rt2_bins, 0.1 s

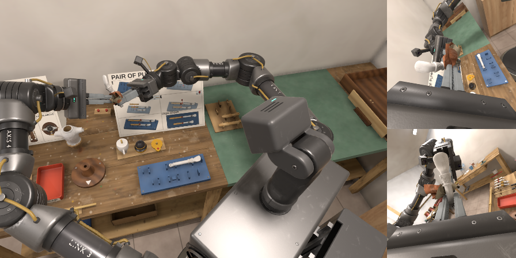R 589 12 425, 1 100 6, 85 2 -53, 13. L 602 39 445, -27 -85 -45, -46 52 -72, 2. Base. Camera 49 292 1047, 38 -47 -80, -73 -68 5

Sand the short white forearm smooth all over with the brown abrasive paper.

0 121 128 129 128 127 134 255 123 133 129 122 124 120 255 128 128 128
